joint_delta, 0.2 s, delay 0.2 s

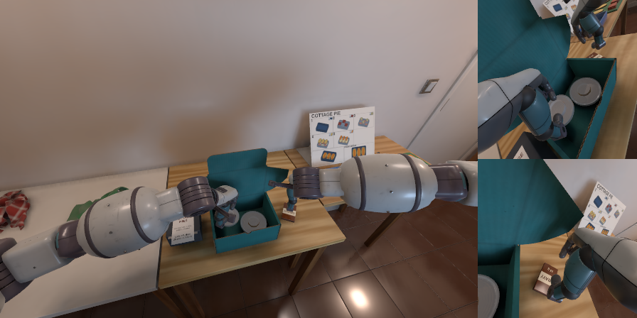R joints 91 62 -106 125 33 -79 104, 578 -282 86, 1 0 -100, 89 -45 1, 29, tips 24 24 133, 24 92 135, 9 55 93. L joints 62 39 -72 126 33 -76 51, 527 -17 101, -1 0 -100, -86 51 1, 22, tips 24 -29 134, 26 -86 135, 8 -56 79. Torso joints 551. Base. Head -7 39. Camera 137 -10 682, 77 -9 -63, -12 -99 0

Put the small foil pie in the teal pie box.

R500500500500500500500499t500500500i500499500m500499499 L469500480473456541500485t501490497i502510496m500500500 B500500500
